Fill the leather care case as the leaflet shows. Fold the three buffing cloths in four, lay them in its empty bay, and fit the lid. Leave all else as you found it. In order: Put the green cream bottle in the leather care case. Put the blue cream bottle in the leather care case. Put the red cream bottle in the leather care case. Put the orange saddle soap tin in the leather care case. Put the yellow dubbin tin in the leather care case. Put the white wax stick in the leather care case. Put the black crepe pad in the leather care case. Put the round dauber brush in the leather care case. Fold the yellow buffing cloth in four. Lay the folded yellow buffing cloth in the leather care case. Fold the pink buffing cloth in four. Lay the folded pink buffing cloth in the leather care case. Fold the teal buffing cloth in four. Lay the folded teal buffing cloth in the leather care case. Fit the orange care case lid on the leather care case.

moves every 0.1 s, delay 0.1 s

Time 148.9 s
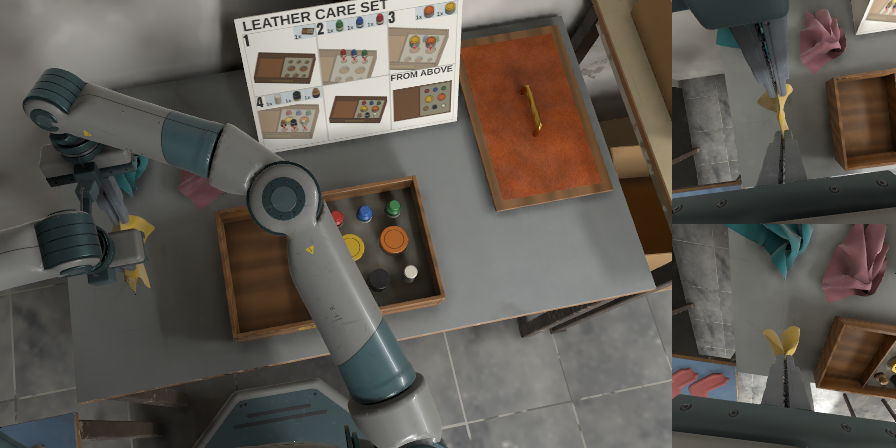C573 R415764331507594467598500521003e490713324 L419768312497599513598500520004e343697272

R530522492499501500500 L530522492
R532523492e538507516 L531523492
R532522492e538507514 L532522492500501500500
R533519493500500501500 L532520493500501501500
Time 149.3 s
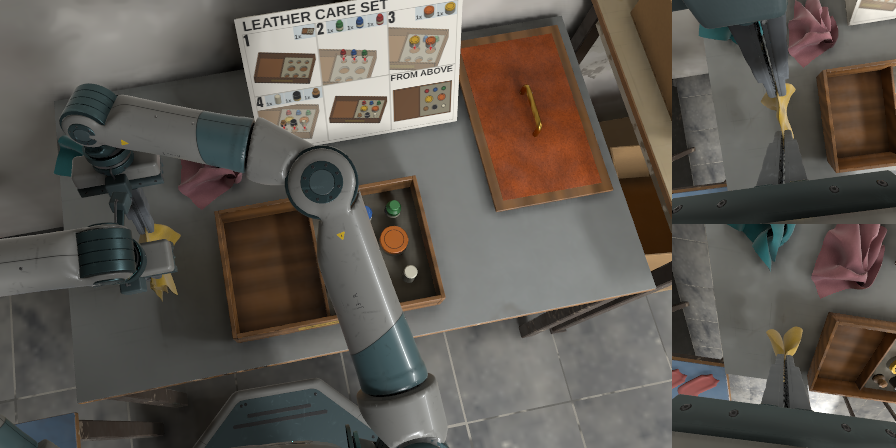C573 R425772329507594467598500520003e503715330 L429776310497599513598500520004e350697280

R534516495499500503500 L533517495500501502500e536494526
R535513497499500504500 L534513496499500503500
R536509499499500505500 L535509499499500505500
R536506500499500506500 L536506500499500506500
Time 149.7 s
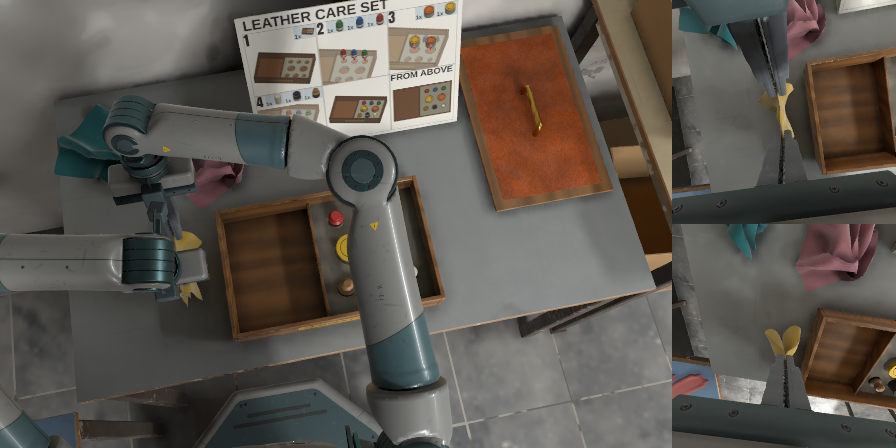C573 R437777328503594466598504520003e518717335 L440781309493599513598504519004e363694289

R537504501498500507500 L536505501499500507500
R537505502498500508500 L535505501499500508500
R536507502498500508500 L534506502499500509500
R535509503498500509500e550517502 L534508503499500509500
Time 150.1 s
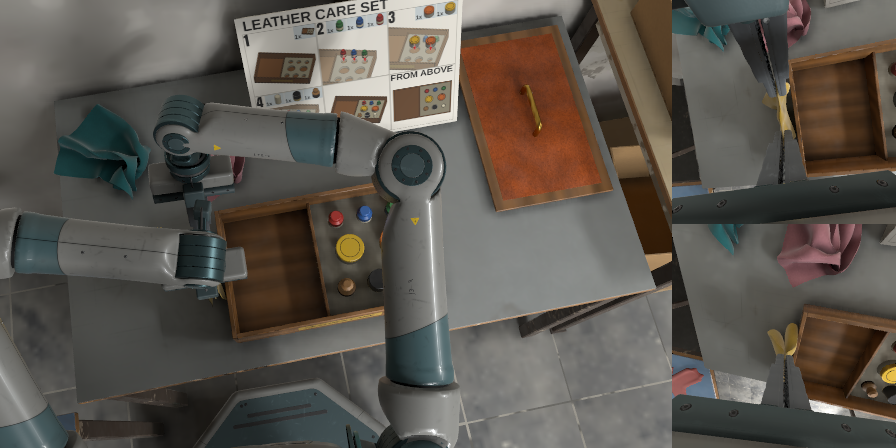C573 R449779329494593464597513520003e536722337 L451783310484598511597513519004e382691297

R533510503498500509500e549518500 L532511503499500509500
R532513504498500510500e550520498 L531513503499500510500
R531515504498500510500 L530515503499500510500
R531516504498500510500 L529516503499500510500
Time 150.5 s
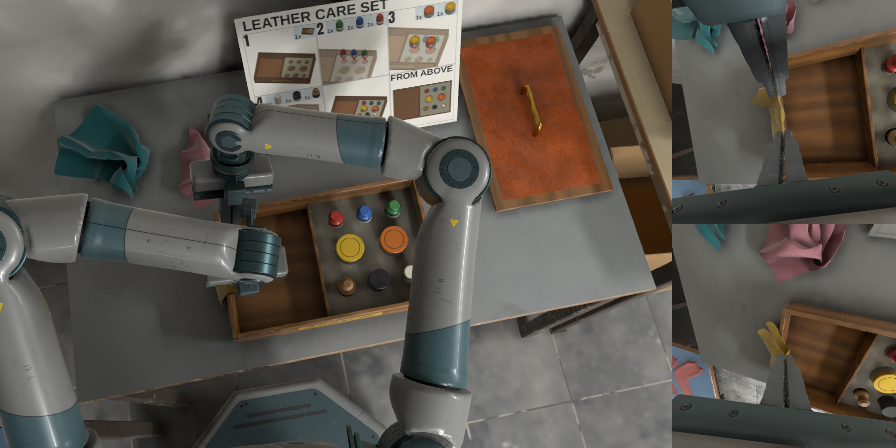C573 R460783331484591462595525519003e553728337 L462787312473596509595525519004e401692303

R530518503498500510500 L529517503499501509500
R529519503498500510500 L527518503499501509500
R528521503498500509500 L526520503499500509500
R527522503498500509500 L526521503499500509500
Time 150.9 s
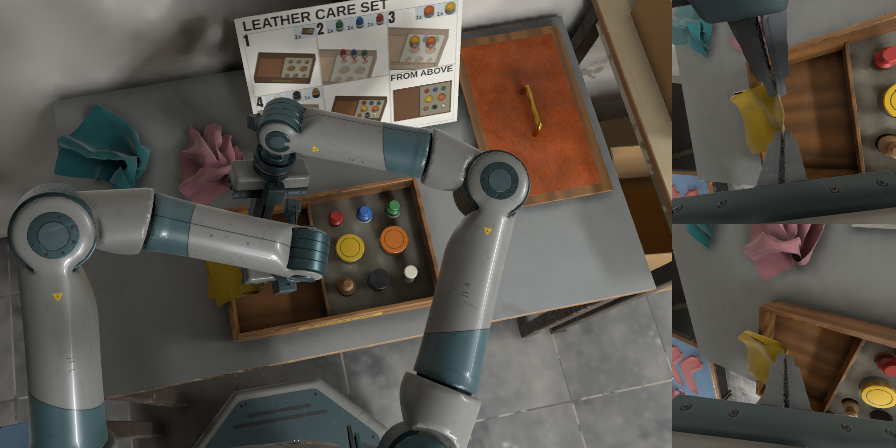C573 R470790333473588460591536518003e569737335 L472793313463592507592536518004e420696307

R526523503499500508500 L525523503499500509500e550521505
R525524503499500508500 L524523503499500508500e548523504
R523522503499500507500 L522522502499500507500e543522502
R521520502499500507500 L520520502499500506500
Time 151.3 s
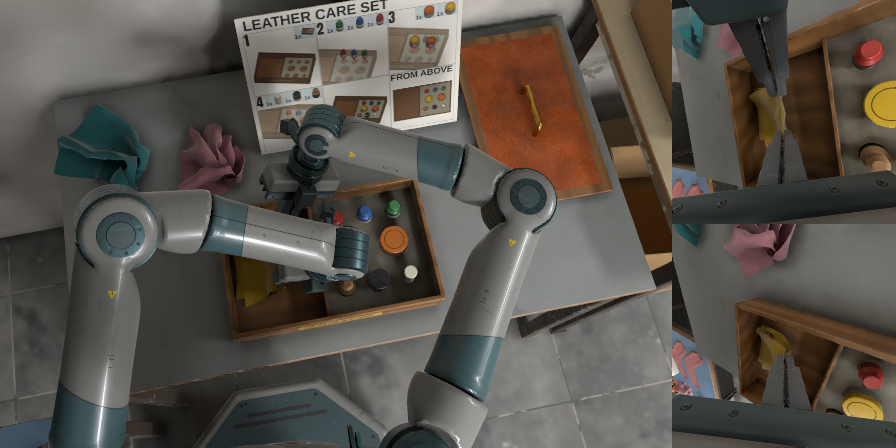C573 R479798334465584458588545517003e581746331 L480801315453588505587545518004e436704309

R517516502499500505500 L516516501499501505500
R513512501499500504500e515509492 L512512501500501504500
R507507500e509504495 L507507500
Re503503498
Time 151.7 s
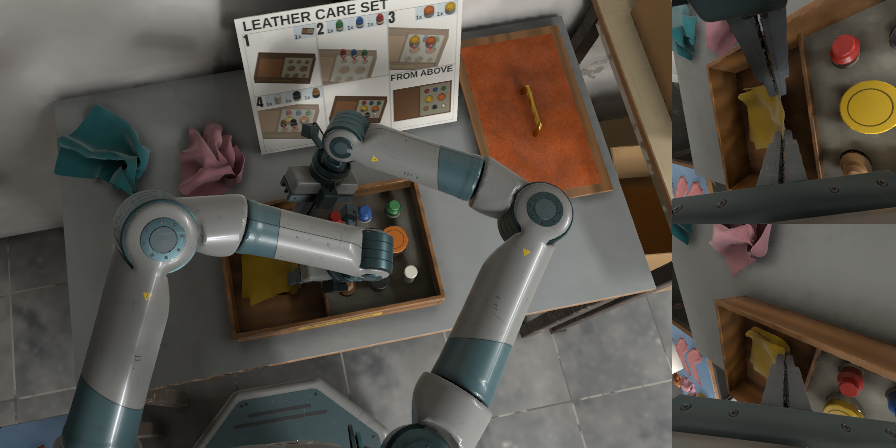C573 R484803335461581457585550517003e587750328 L485806316449586504585550517004e444708309

L500500499500500500500
hold
hold
hold
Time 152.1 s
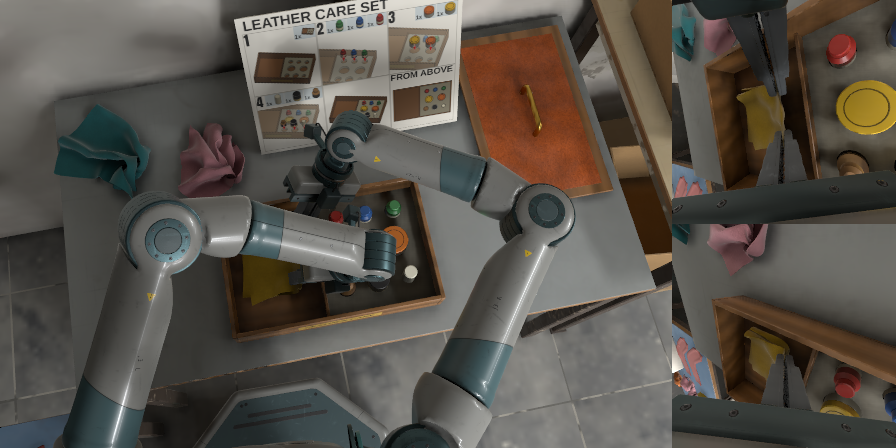C573 R484803335461581457585550517003e587750327 L485806316449586504585550517004e445709309

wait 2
R498499498 L498499499
R497499498
hold
L498499499
hold
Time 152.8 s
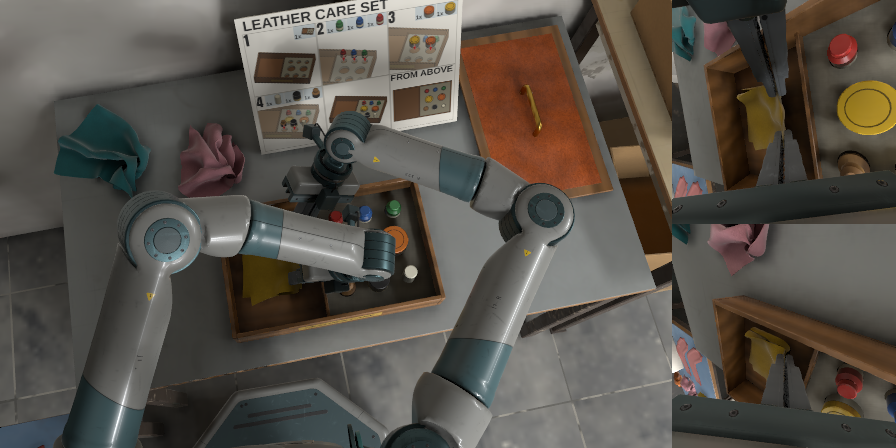C573 R483803335461581457585550517003e587750328 L485806316449586504585550517004e444709309

hold
hold
R499498499500500500517 L499498499500500500516
R499497499
hold
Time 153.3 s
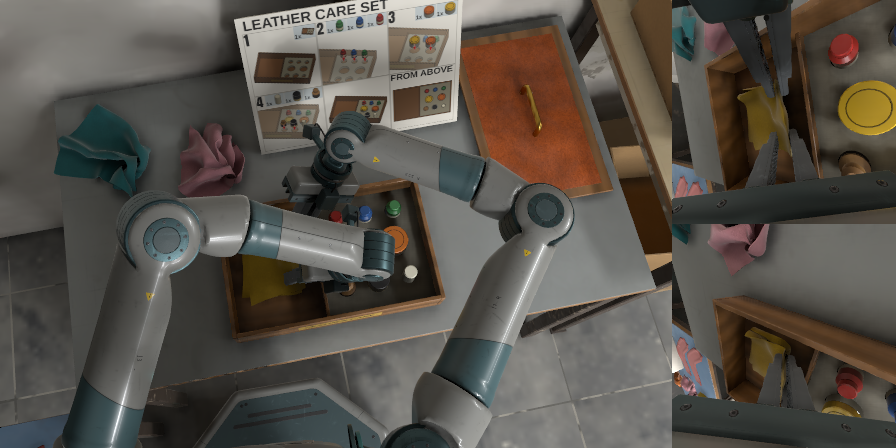C573 R483803335461581457585550517020e587750328 L485806316449586504585550517020e444709309

L500498499
hold
hold
hold
R504493502 L504493499
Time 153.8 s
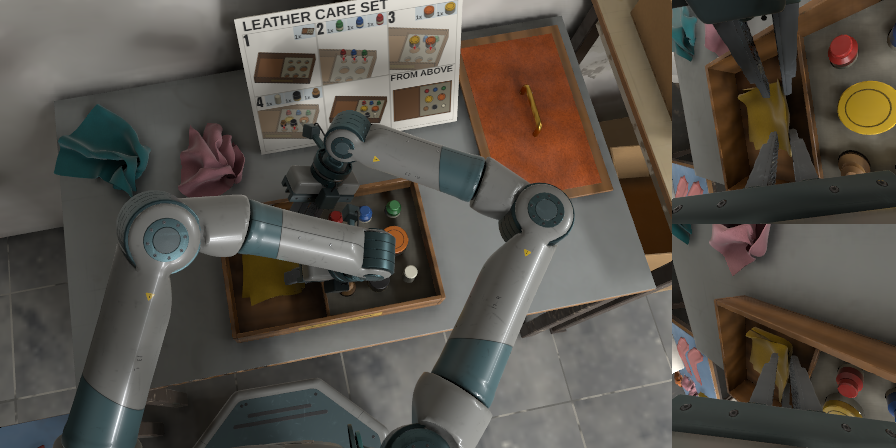C573 R483803335461581457585550517020e586750328 L485806316449586504585550517020e444708309

R510486506501500500503 L511486499500500500503
R517476512 L519475498
R521469515 L524468497e511502497
R520466516501500499500 L521464497500500499500e505500498
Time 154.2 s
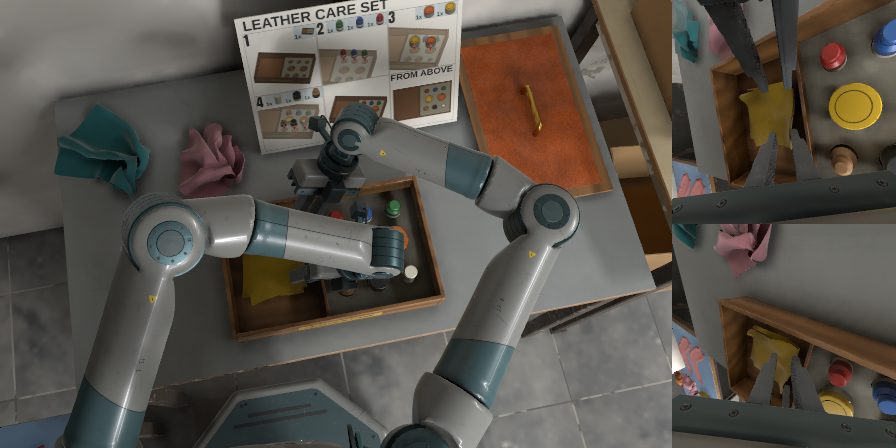C573 R487798338460582458585550517023e588748327 L489801316449586504585550517023e446707308

R517467514501500496500 L514466497500500496500
R512473509504501492500 L502471498501500492500
R509480504506502488503e491473503 L492477498501500488505
R507485500507502486500 L484482497501500485500
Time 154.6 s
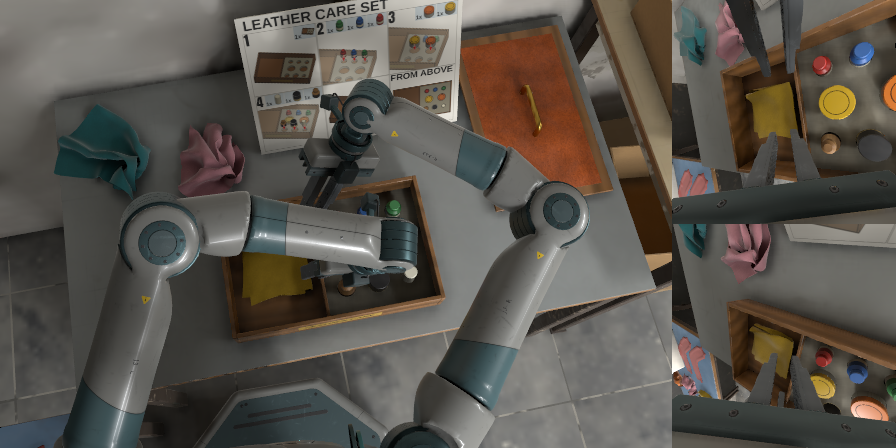C573 R493788342464584460587545518023e589742326 L494790315454589505588545517023e445705307

R506486500508502485500 L481484497501500484500
R507487499508502485500 L481485497501500484500
R506487499508502484500 L481484497501500484505
R507487499508502484500 L481484497501500484500
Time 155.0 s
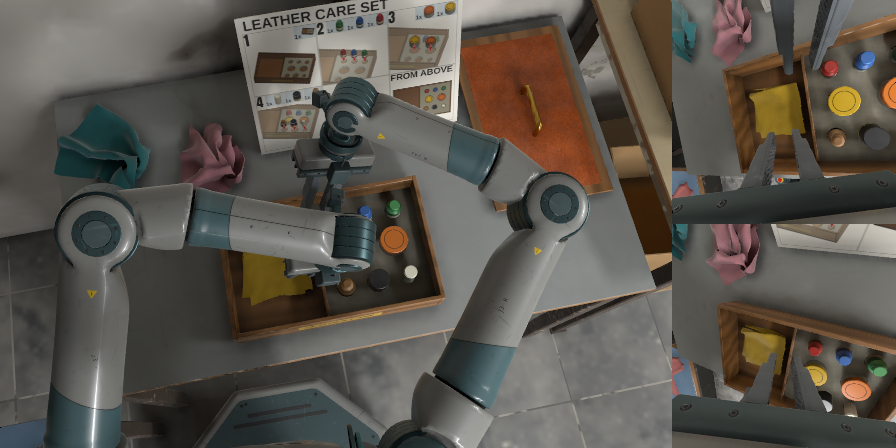C573 R495783343479593469594528519026e586733327 L488785315471595506595528517033e428700308

R507486499508502485503 L481484497501500484500
R506487499508502486500 L482485497501501484500
R506488499507502487500 L484486498500501486500
R504490499505502489500 L487488498500500489500
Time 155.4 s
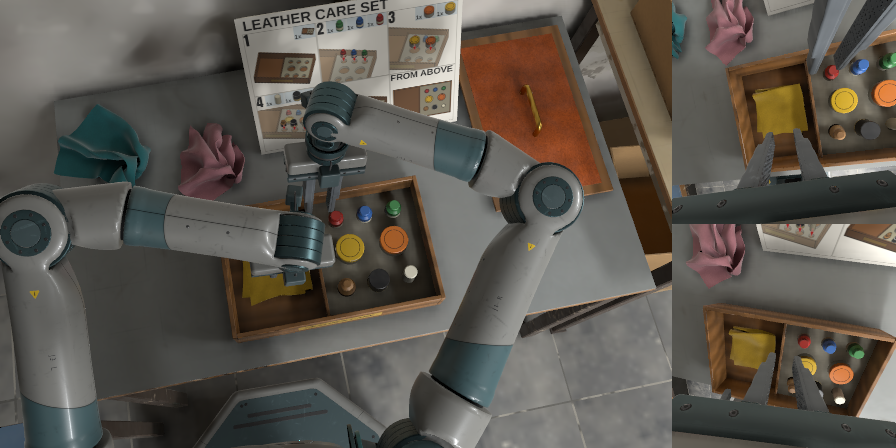C573 R498779343496598479598508518029e580723328 L481779314491599509598507517033e404698307

R503492499504501492500e489485501 L490491498500500492503
hold
R501497499
hold
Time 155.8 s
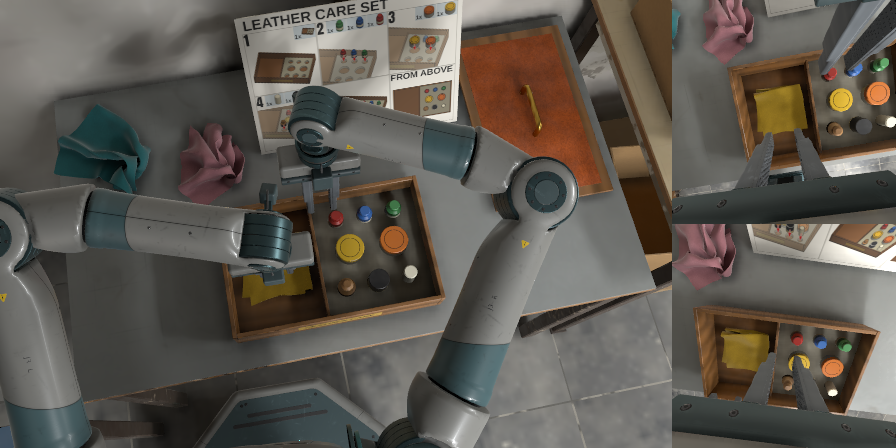C573 R499777343502598483599500517029e577719328 L479777314498600509599500517036e396699306

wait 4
L499499499
hold
hold
R498499499501501500500 L489499501
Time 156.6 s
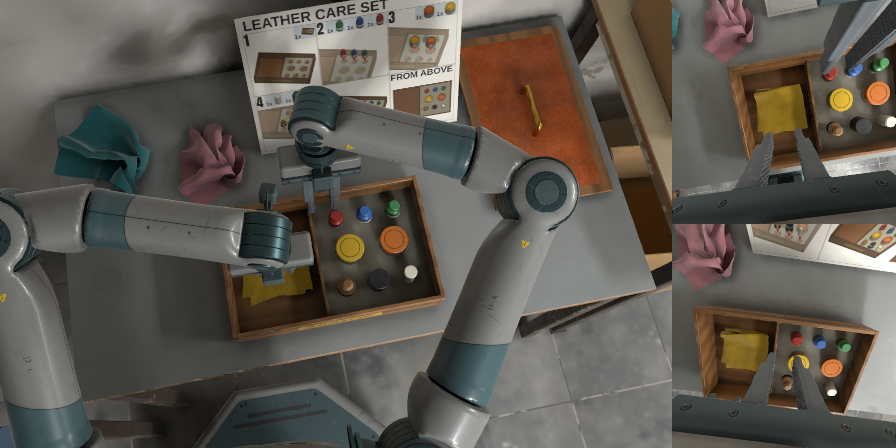C573 R499777343502598483598501517029e577719328 L479777314498600509599501517036e396699306

R498499499502500500500 L476499503499500499500
R496498500503500500500 L459499505
R495498501503500500500 L446498507498500499500
R494498502504500500500 L439498508e442511484
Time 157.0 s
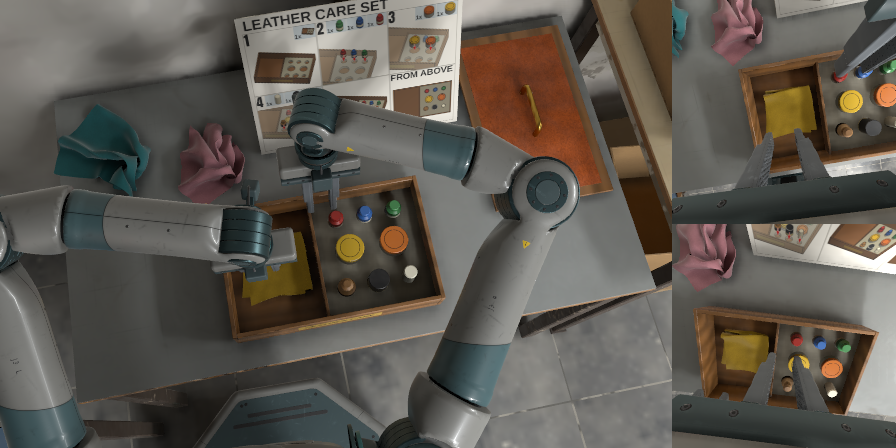C573 R498777343502599485599500517029e577719328 L468777315499600508599500516036e384701304

R495498502504500500500 L436498509498500500500e440511480
R495498501504500501500 L436498509498500500500
R495498501504500501500 L435498509
R495498501504500501500 L435498509498500501500
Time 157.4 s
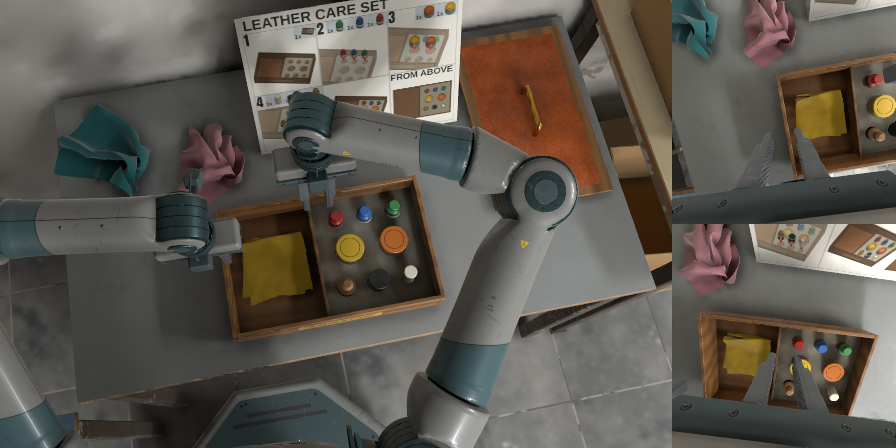C573 R496777344501599490599500517029e577718327 L446777318500600505599499516036e364705296

R495498501504500500500 L435498509498500501500
R495498502504500500500 L436498510498500501500
R495498502505500501500 L436499510498499500500
R494499502505500501500 L440499513498499500500e463515472
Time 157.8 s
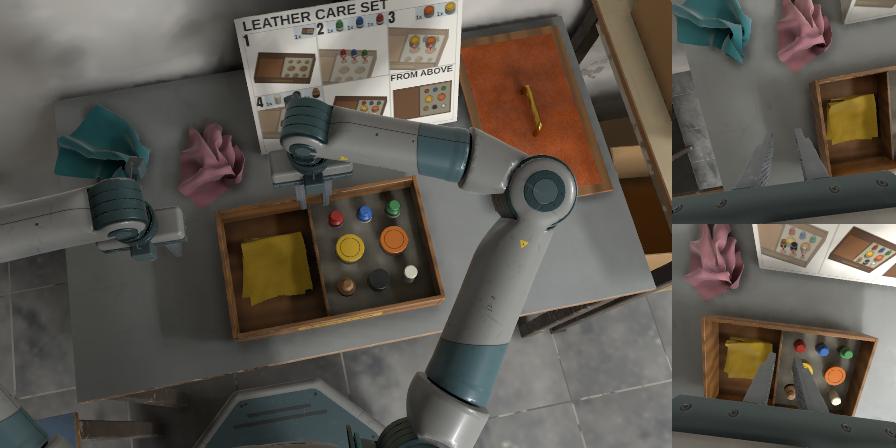C573 R495776345501600495599500517029e576717327 L425776322500600503599499516036e347711286

R493499501504500501500 L445499516498499500500
R490500501504501500500 L454499523
R487500502505502501500 L462501529499499501500
R483502502506503501500 L472502537499498501500
